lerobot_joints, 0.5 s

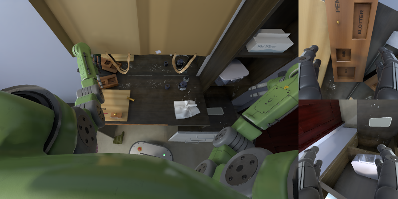R joints 32 -7 71 70 129 125 -1, 512 -503 295, 39 -39 -84, -11 88 -46, 126, tips 18 -74 147, 18 74 147, -18 74 147, -18 -74 147. L joints 34 36 9 55 45 -129 -136, 520 505 67, -6 -1 -100, 85 53 -6, 126, tips 18 75 146, 18 -75 146, -18 -75 146, -18 75 146. Torso joints 708. Base. Camera 95 14 774, 44 10 -89, 22 -98 0
{"right_j1.pos": 32.2, "right_j2.pos": -7.5, "right_j3.pos": 70.6, "right_j4.pos": 69.9, "right_j5.pos": 129.4, "right_j6.pos": 124.7, "right_j7.pos": -1.0, "right_grip.pos": 100, "right_thumb_x.pos": 18.4, "right_thumb_y.pos": -73.9, "right_thumb_z.pos": 146.7, "right_index_x.pos": 18.4, "right_index_y.pos": 73.7, "right_index_z.pos": 146.7, "right_middle_x.pos": -18.4, "right_middle_y.pos": 73.6, "right_middle_z.pos": 146.7, "right_ring_x.pos": -18.4, "right_ring_y.pos": -73.7, "right_ring_z.pos": 146.7, "left_j1.pos": 34.3, "left_j2.pos": 35.8, "left_j3.pos": 8.9, "left_j4.pos": 55.0, "left_j5.pos": 44.6, "left_j6.pos": -129.0, "left_j7.pos": -136.4, "left_grip.pos": 100, "left_thumb_x.pos": 18.2, "left_thumb_y.pos": 74.9, "left_thumb_z.pos": 146.0, "left_index_x.pos": 18.4, "left_index_y.pos": -75.0, "left_index_z.pos": 146.1, "left_middle_x.pos": -18.4, "left_middle_y.pos": -74.9, "left_middle_z.pos": 146.2, "left_ring_x.pos": -18.4, "left_ring_y.pos": 74.9, "left_ring_z.pos": 146.1, "t1.pos": 708.1, "forward.pos": 0.0, "left.pos": 0.0, "turn_left.pos": 0.0}

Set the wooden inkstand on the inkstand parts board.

{"right_j1.pos": 32.2, "right_j2.pos": -7.5, "right_j3.pos": 70.7, "right_j4.pos": 69.9, "right_j5.pos": 129.4, "right_j6.pos": 124.7, "right_j7.pos": -1.0, "right_grip.pos": 100, "right_thumb_x.pos": 18.4, "right_thumb_y.pos": -73.8, "right_thumb_z.pos": 146.7, "right_index_x.pos": 18.4, "right_index_y.pos": 73.6, "right_index_z.pos": 146.7, "right_middle_x.pos": -18.4, "right_middle_y.pos": 73.6, "right_middle_z.pos": 146.7, "right_ring_x.pos": -18.4, "right_ring_y.pos": -73.6, "right_ring_z.pos": 146.7, "left_j1.pos": 34.3, "left_j2.pos": 38.3, "left_j3.pos": 3.4, "left_j4.pos": 50.8, "left_j5.pos": 37.9, "left_j6.pos": -117.3, "left_j7.pos": -143.6, "left_grip.pos": 100, "left_thumb_x.pos": 18.2, "left_thumb_y.pos": 74.8, "left_thumb_z.pos": 146.1, "left_index_x.pos": 18.4, "left_index_y.pos": -74.6, "left_index_z.pos": 146.1, "left_middle_x.pos": -18.4, "left_middle_y.pos": -74.9, "left_middle_z.pos": 146.1, "left_ring_x.pos": -18.4, "left_ring_y.pos": 74.5, "left_ring_z.pos": 146.1, "t1.pos": 708.2, "forward.pos": 0.0, "left.pos": 0.0, "turn_left.pos": 0.0}
